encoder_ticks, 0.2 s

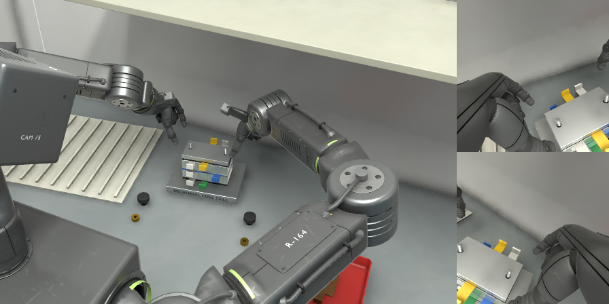R joints 103 34 -106 85 89 -41 52, 631 -68 935, -7 37 -93, 98 18 0, 47, tips 13 -2 104, 12 79 106, 5 37 62, -8 34 53, -18 34 47. L joints 113 32 -116 99 69 -48 97, 607 64 942, 6 -37 -93, -98 -18 0, 36, tips 12 -6 105, 13 -73 106, 5 -36 63, -9 -34 56, -18 -33 50. Torso joints 617. Base. Camera -169 -349 1575, 74 27 -62, 38 -92 4
3218,2439,843,3020,3058,1576,2641,47,13,-2,104,12,79,106,5,37,62,-8,34,53,-18,34,47,3331,2418,730,3170,2836,1500,3147,36,12,-6,105,13,-73,106,5,-36,63,-9,-34,56,-18,-33,50,617,0,0,2048

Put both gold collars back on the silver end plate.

3222,2441,849,3016,3069,1567,2630,47,12,-2,104,12,80,106,5,37,62,-8,34,55,-18,33,48,3331,2417,730,3170,2836,1500,3147,37,12,-6,105,13,-74,106,5,-36,63,-9,-34,56,-18,-33,50,617,0,0,2048
